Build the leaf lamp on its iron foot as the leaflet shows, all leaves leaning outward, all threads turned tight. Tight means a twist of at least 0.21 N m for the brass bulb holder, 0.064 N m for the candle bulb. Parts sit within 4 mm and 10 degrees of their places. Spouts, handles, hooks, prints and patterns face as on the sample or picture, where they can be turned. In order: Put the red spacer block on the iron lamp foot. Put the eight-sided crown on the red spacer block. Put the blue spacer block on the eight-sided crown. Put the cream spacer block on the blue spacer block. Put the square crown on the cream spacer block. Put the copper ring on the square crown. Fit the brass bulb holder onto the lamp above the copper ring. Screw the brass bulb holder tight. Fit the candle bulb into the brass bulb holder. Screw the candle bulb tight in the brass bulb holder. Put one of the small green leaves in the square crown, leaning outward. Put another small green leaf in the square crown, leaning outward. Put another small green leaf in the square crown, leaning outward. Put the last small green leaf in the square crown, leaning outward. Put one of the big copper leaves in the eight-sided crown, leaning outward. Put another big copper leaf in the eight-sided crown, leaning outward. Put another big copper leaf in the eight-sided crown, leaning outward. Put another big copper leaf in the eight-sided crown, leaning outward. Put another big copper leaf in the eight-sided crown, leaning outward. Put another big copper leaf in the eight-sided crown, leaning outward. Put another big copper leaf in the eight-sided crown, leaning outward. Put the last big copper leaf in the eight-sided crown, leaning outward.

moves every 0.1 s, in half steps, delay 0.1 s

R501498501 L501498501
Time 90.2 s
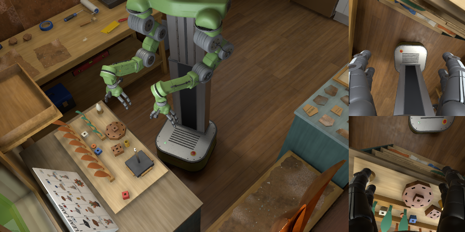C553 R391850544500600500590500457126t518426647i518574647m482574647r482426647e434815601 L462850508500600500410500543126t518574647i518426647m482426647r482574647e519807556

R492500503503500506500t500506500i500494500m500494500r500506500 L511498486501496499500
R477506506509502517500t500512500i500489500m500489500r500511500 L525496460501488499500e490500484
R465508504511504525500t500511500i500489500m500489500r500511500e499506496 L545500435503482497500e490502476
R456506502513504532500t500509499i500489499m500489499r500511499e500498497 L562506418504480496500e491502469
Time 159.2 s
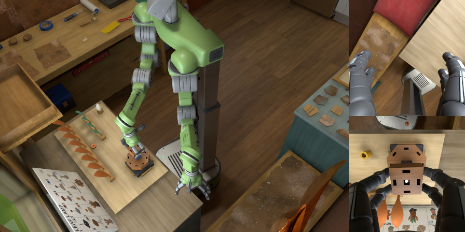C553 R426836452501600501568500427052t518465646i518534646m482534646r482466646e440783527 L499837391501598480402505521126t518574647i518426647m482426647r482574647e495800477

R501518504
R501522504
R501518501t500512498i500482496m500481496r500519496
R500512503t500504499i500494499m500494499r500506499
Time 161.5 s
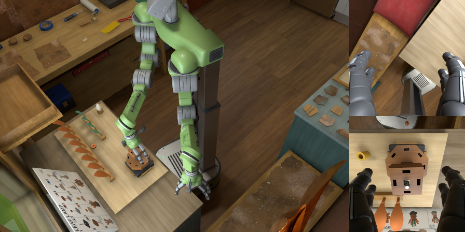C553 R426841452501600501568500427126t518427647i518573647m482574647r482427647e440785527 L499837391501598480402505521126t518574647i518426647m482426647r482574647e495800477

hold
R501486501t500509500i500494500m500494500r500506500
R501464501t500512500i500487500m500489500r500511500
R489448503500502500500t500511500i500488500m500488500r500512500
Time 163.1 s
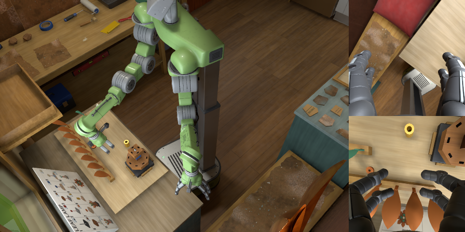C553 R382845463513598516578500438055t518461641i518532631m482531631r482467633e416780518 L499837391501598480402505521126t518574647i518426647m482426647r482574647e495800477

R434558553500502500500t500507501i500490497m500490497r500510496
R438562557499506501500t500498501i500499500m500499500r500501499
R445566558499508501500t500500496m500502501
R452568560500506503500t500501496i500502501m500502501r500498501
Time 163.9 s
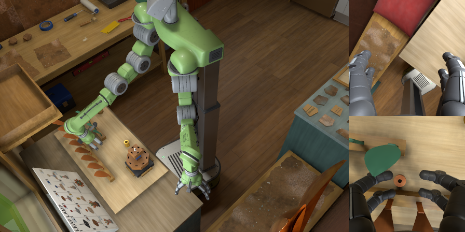C553 R359871484515597517576499435044t518470632i518529631m482529631r482471630e403791526 L499837391501598480402505521126t518574647i518426647m482426647r482574647e495800477

R497514514
hold
hold
hold
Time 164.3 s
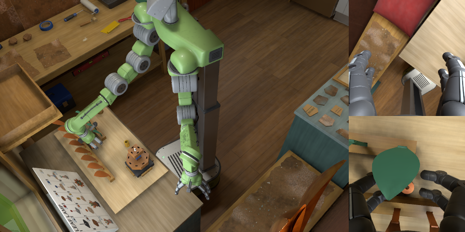C553 R358875487515597517576500435044t518470631i518530630m482530631r482470630e403793528 L499837391501598480402505521126t518574647i518426647m482426647r482574647e495800477

hold
R501510504
R503522506
R503524506
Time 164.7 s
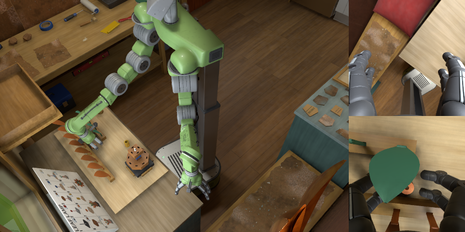C553 R358876488515597517576500435044t518470631i518530630m482530631r482470630e403793528 L499837391501598480402505521126t518574647i518426647m482426647r482574647e495800477

R501518504
R501510504
hold
hold
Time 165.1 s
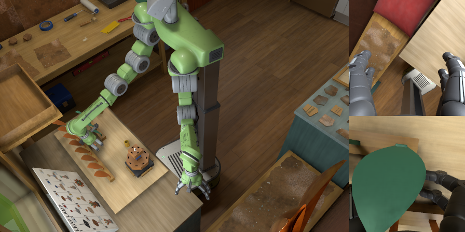C553 R358879488514598517576500435044t518470631i518530630m482530630r482471630e402794528 L500837391501598480402505521126t518574647i518426647m482426647r482574647e495800477

Rt500504500i500497500m500497500r500502500
Rt500509500i500492500m500492500r500508500
Rt500512500i500488500m500488500r500512500
Rt500510500i500488500m500489501r500511501
Rt500507500i500493500m500490501r500510501
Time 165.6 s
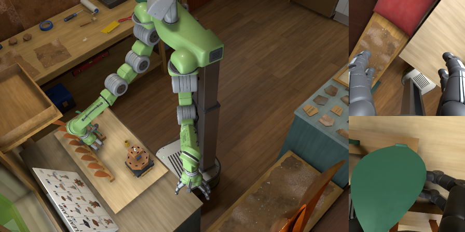C553 R358879488514598517576500435030t518478631i518524631m482524630r482476630e402794528 L499837391501598480402505521126t518574647i518426647m482426647r482574647e495800477

Rt500505500i500495500m500501501r500499501
Rt500493499i500499499m500498499r500502499
Rt500494499i500496498m500495497r500505497
Rt500495499r500506498
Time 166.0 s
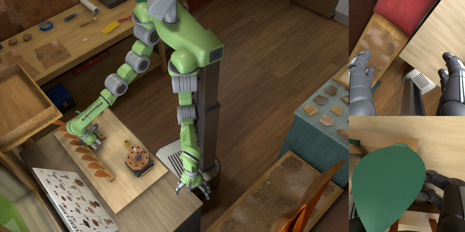C553 R358879488514598517576500435016t518484631i518516630m482520631r482480631e402794528 L500837391501598480402505521126t518574647i518426647m482426647r482574647e495800477

hold
hold
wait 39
R504500504
R504490504
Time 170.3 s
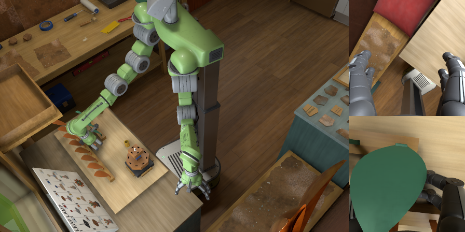C553 R358880488514598517576500435018t518479630i518513629m482520630r482480630e402794528 L499837391501598480402505521126t518574647i518426647m482426647r482574647e495800477

R504480501
R504472493
R511468483r500505498
R521454467
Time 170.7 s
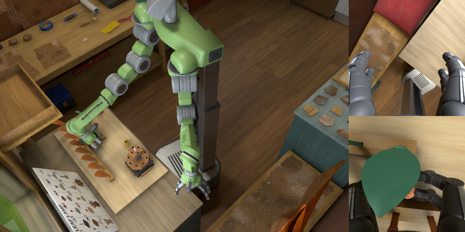C553 R358877487514598517576500435018t518479630i518513629m482520630r482481630e403794528 L499837391501598480402505521126t518574647i518426647m482426647r482574647e495800477

R531442455
R542430446e518474473
R555428442500502500500
R563428442500506500500
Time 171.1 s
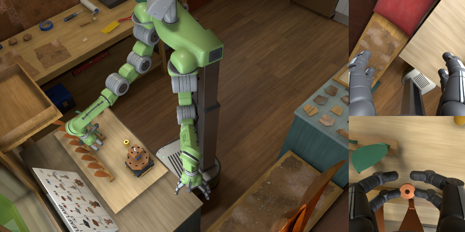C553 R364866478514598517576500435018t518479630i518513629m482520630r482481630e406790524 L499837391501598480402505521126t518574647i518426647m482426647r482574647e495800477

R572432444499512499500
R579438449499518499500
R583444453499522499500
R590446457500524500500e540480488
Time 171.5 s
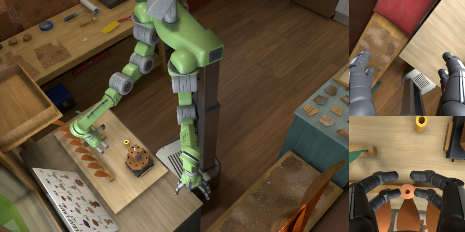C553 R378852466515598515571500430018t518479630i518513629m482520630r482481630e413783520 L499837391501598480402505521126t518574647i518426647m482426647r482574647e495800477

R593450463500524500500e542492494
R599454468499526499500
R602458474499530499500
R606462481500530497500e544492507
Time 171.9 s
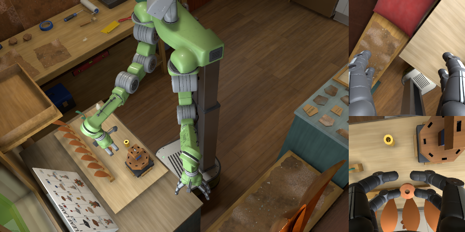C553 R397842457516598512558500419018t518479630i518513629m482520630r482481630e422781519 L499837391501598480402505521126t518574647i518426647m482426647r482574647e495799478

R606466487501530496500
R603472492501530496500
R596478497501526496500
R581488501500516497500
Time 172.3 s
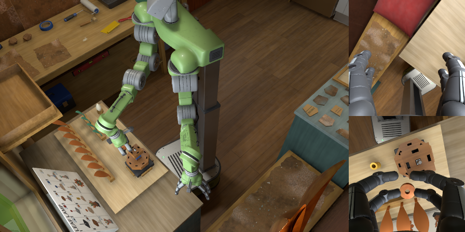C553 R418835454519598508540500408018t518479630i518513629m482520630r482481630e432778521 L499837391501598480402505521126t518574647i518426647m482426647r482574647e495800478

R558494504
R531498505501500499500
hold
hold
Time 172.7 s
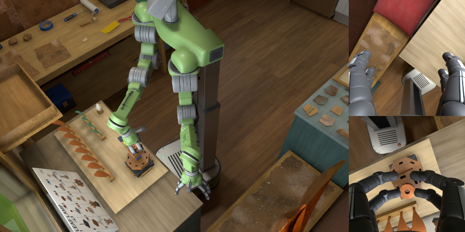C553 R431833454521598507533500406018t518479630i518513629m482520630r482481630e437778524 L500837391501598480402505521126t518574647i518426647m482426647r482574647e495800478

hold
hold
hold
hold
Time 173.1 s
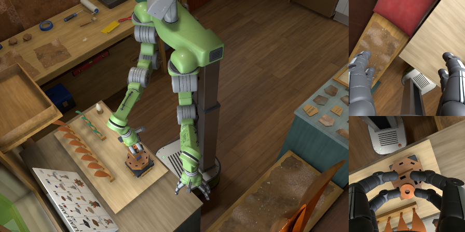C553 R431833454521597508533500406018t518479630i518513629m482520630r482481630e437777524 L499837391501598480402505521126t518574647i518426647m482426647r482574647e495800478

hold
hold
hold
hold
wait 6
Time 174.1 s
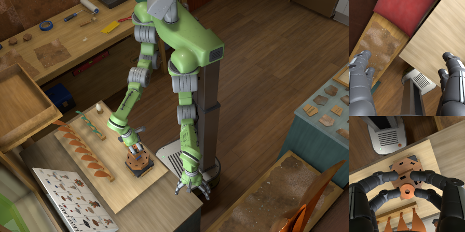C553 R431833454521597508533500406018t518479630i518513629m482520630r482481630e437777524 L499837391501598480402505521126t518574647i518426647m482426647r482574647e495800478

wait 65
R500504503501500499500
R499508501e496508490
R499510501503500500500e497516492 Le500502497
R500510503e499518496 Le500498497
R500508503
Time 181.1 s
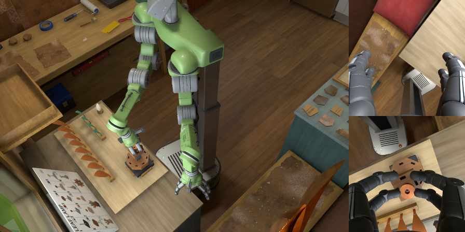C553 R430835454522597509533501406018t518479630i518513629m482520630r482481630e436779523 L499837391501598480402505521126t518574647i518426647m482426647r482574647e495800477

R501510504
hold
hold
hold
